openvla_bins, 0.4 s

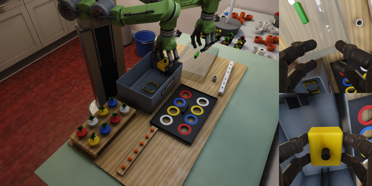R 122 -145 997, 3 70 71, 67 51 -54, 44, tips 18 -29 146, 18 30 146, -18 30 146, -18 -30 146. L 310 -233 1047, 3 70 71, 59 56 -58, 27, tips 18 22 146, 18 -21 146, -18 -21 146, -18 21 146. Base. Camera 774, -3 -71 -71

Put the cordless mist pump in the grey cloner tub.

117 139 138 127 122 122 59 128 128 128 128 128 128 128 128 128 128 128 128 128 127 128 128 128 128 55 128 128 128 128 128 128 128 128 128 128 128 128 128 128 128
